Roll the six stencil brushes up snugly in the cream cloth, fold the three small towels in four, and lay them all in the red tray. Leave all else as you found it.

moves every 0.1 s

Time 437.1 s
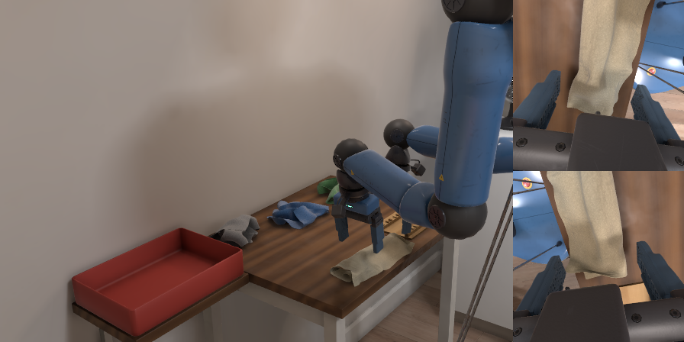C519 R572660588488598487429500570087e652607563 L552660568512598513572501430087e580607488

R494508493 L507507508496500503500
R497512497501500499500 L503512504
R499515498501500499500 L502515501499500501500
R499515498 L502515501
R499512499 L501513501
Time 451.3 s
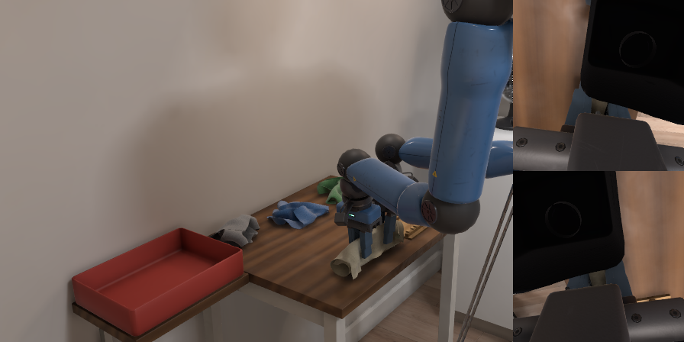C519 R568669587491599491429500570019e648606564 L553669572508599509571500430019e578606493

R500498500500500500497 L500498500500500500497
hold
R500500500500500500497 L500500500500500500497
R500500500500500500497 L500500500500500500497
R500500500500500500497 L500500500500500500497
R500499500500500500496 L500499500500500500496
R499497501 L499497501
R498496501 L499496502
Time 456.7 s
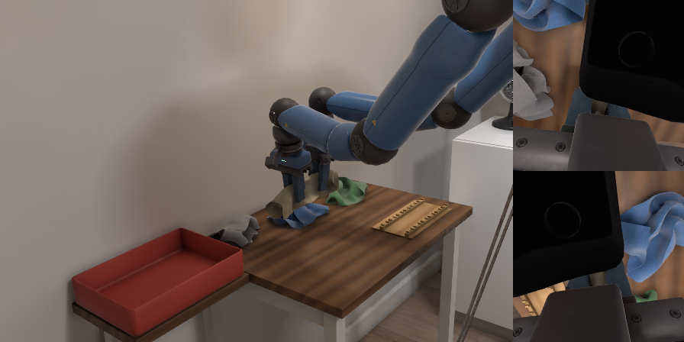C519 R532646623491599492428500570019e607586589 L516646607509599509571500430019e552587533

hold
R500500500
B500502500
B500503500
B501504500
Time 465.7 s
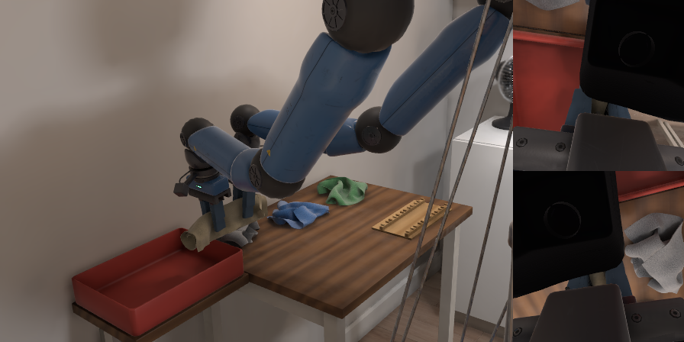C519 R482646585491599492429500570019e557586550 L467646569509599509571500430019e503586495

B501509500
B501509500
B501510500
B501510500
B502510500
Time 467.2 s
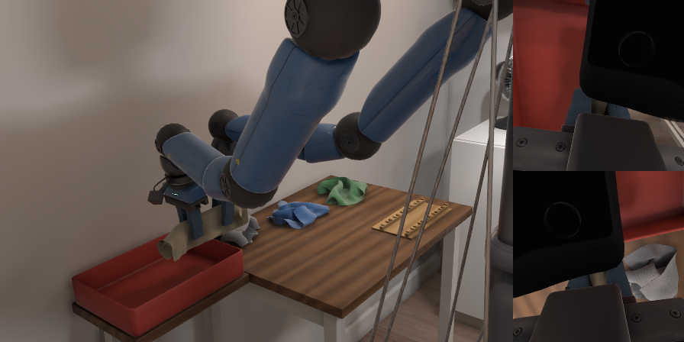C519 R470646575491599492429500570019e545586541 L455646559509599509571500430019e491586485

B501505500
B501503500
B500502500
hold
hold
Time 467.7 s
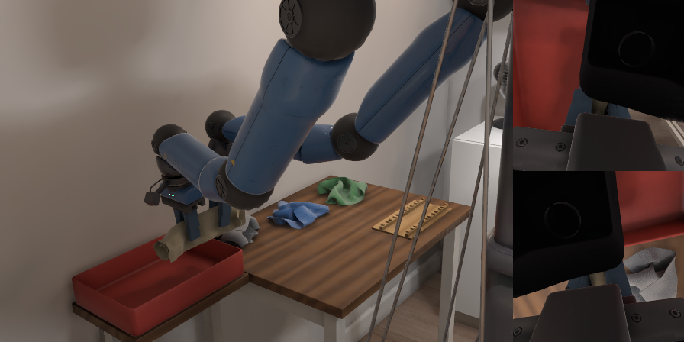C519 R469646574491599492429500570019e544586540 L453646558509599509571500430019e489586484

B500501500
B501502500
B501504500
B501505500
B501506500
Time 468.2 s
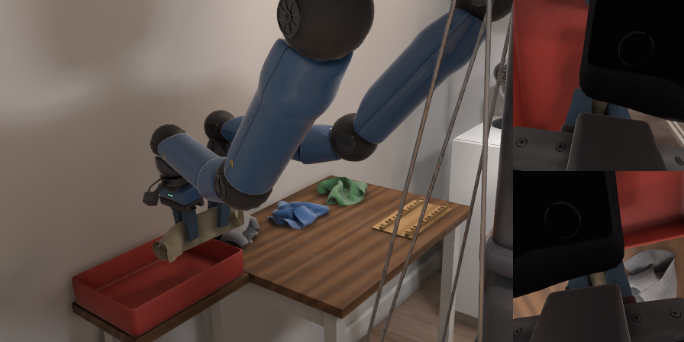C519 R468646573491599492429500570019e543586539 L452646558509599509571500430019e488586483

B501507500
B501507500
B501508500
B501509500
B501510500
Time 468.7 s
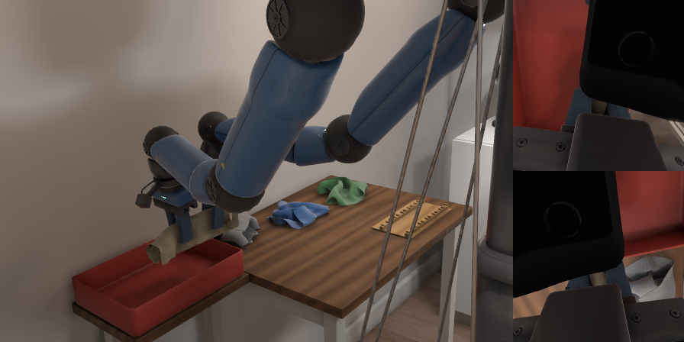C519 R465646571491599492429500570019e539586536 L449646555509599509571500430019e485586481

B501510500
B501510500
B501510500
B502510500
B502510500
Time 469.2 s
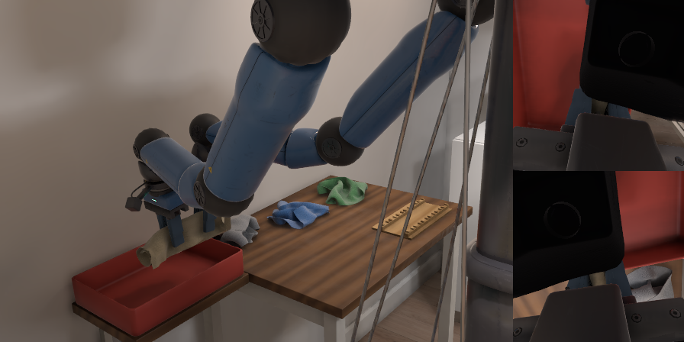C519 R460646567491599492429500570019e535586533 L445646551509599509571500430019e480586477

B501510500
B501510500
B501509500
B501508500
B501508500
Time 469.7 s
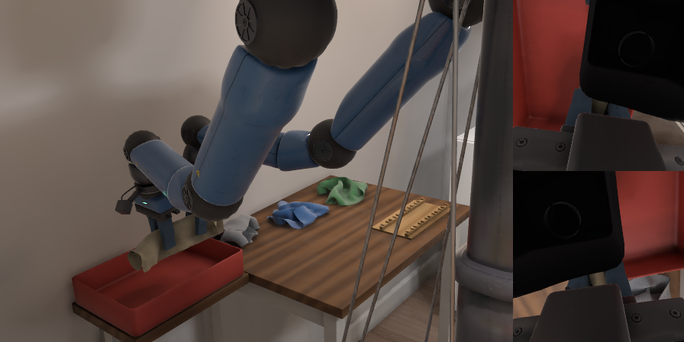C519 R456646564491599492429500570019e531586530 L440646548509599509571500430019e476586474

B501507500
B501506500
B501505500
B501504500
B500502500
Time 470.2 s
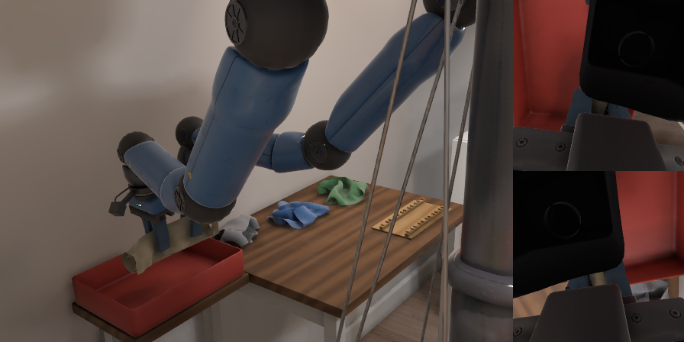C519 R453646562491599492429500570019e528586528 L438646546509599509571500430019e474586472

B500501500
B500502500
B501508500
B502515500
B502514500
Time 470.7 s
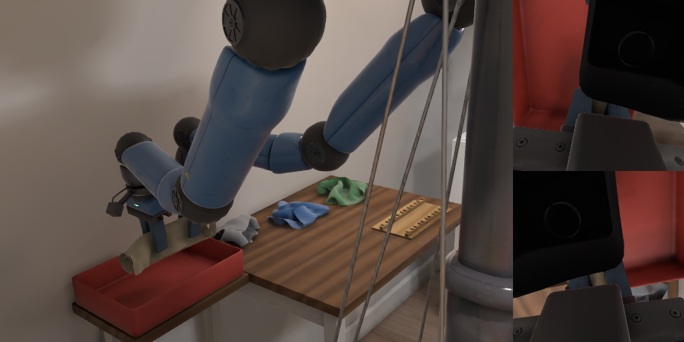C519 R452646561491599491429500570019e526586526 L436646545508599509571500430019e471586470

hold
hold
hold
hold
hold
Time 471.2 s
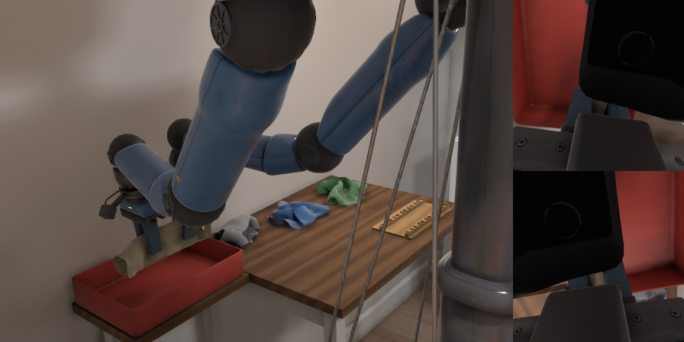C519 R450646559491599492429500570019e524586525 L434646543508599509571500430019e470586469

hold
hold
hold
hold
hold
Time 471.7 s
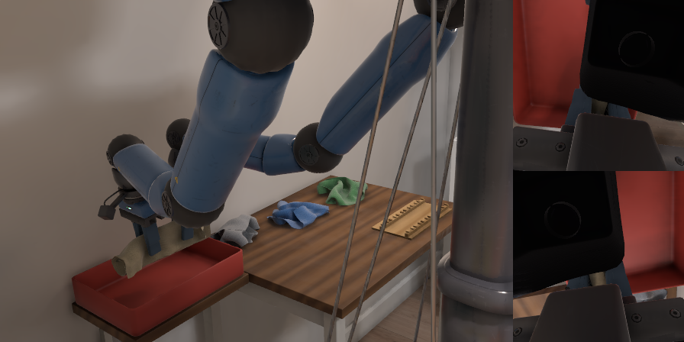C519 R449646559492599492429500570019e524586525 L433646543509599509571500430019e470586469

R497504503501499501500 L498504503501499501500
R492509505501498501500 L493509504
R490511506501498501500 L491511505501498502500
R490512506502498502500 L492512505502498502500
R492512506502498502500 L493512505502498502500
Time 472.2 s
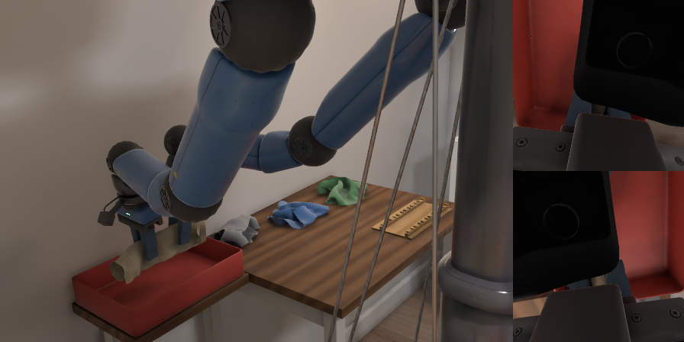C519 R446650561490599493427498568019e521583526 L431650545506599511573503432019e468585470

R493511506502498502500 L494511505502498502500
R494513506503499503500 L495512505503499503500
R495515505504500505500 L496515504504500505500
R495516504505500505500 L496516504505500505500
R496516504505500505500 L496516504505500505500
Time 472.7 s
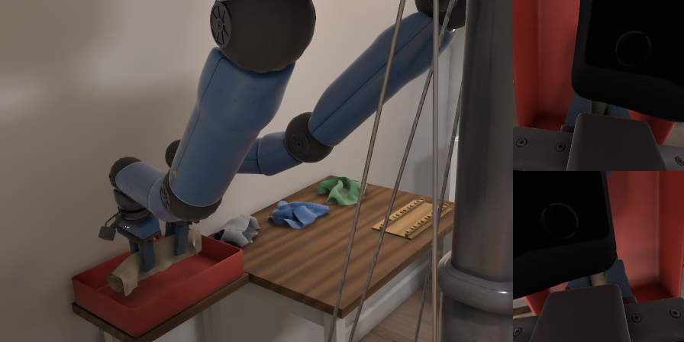C519 R443658564484599498426489566019e520582527 L428658548500599516574511433019e468585471

R496516504505500505500 L495516504505500505500
R496516503505500505500 L496516503505500505500
R498510502 L498510502
hold
hold
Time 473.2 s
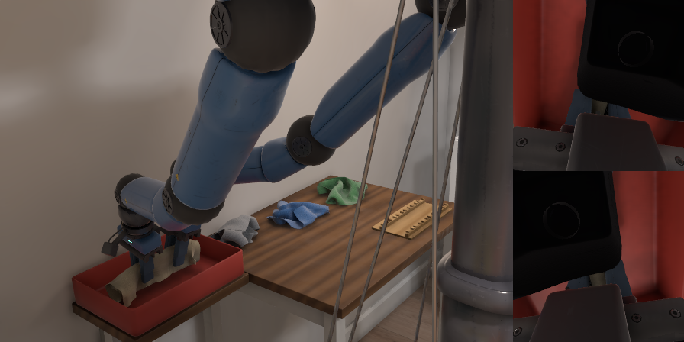C519 R441665566477597505427479565019e521583526 L426665549493597523573521435019e469586470

hold
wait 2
R500501499501500501500 L500500500501500501500
R500503499502500502500 L500503499
R500504499503500502500 L500504499502500502500
R500505499503500502500 L500504499503500502500
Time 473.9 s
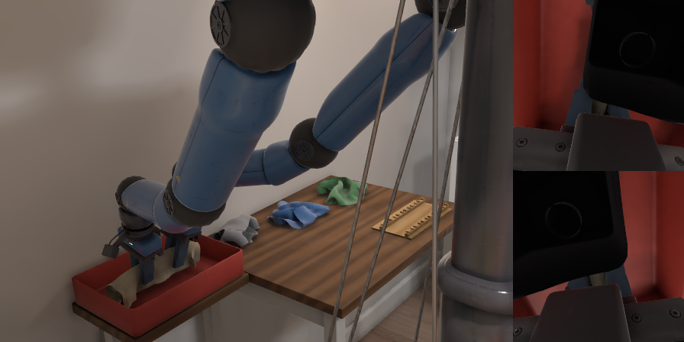C519 R441666566475597507428476565019e522584525 L426666549491596525572523435019e470587469

R500505499502500502500 L500504499503500502500
R500505499503500503500 L500504499502500503500
R500505499503500503500 L500504499502501503500
R500505499503500503500 L500504499503501503500
R501504498503500502500 L501503499503500502500
